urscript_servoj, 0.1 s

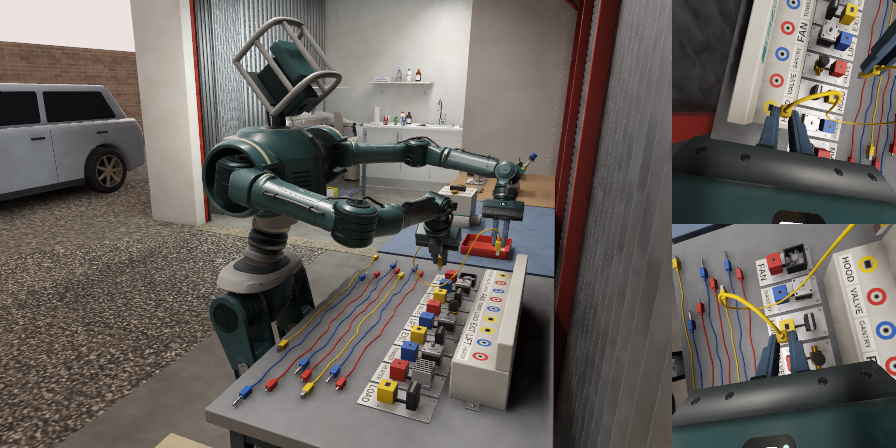R joints 79 10 -90 84 90 -57 -19, 451 133 145, -1 53 -85, 100 1 -1, 14. L joints 90 42 -99 58 124 -75 -79, 589 254 177, 2 -49 -87, -100 -1 -1, 14. Torso joints 471. Base. Camera 695 -1114 603, -39 88 -28, 91 41 1
servoj([1.3836, 0.1668, -1.5672, 1.4622, 1.5701, -0.9914, -0.3342]) # right
rq_move(223) # right
servoj([1.5793, 0.7277, -1.7306, 1.0171, 2.1629, -1.3062, -1.3773]) # left
rq_move(223) # left
set_torso([0.471])
set_base([0.000, 0.000, 0.0000])

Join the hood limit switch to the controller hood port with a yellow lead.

servoj([1.3130, 0.1046, -1.6102, 1.3834, 1.5277, -0.8891, -0.3611]) # right
rq_move(254) # right
servoj([1.4917, 0.6376, -1.6818, 0.8064, 2.2265, -1.3328, -1.5123]) # left
rq_move(254) # left
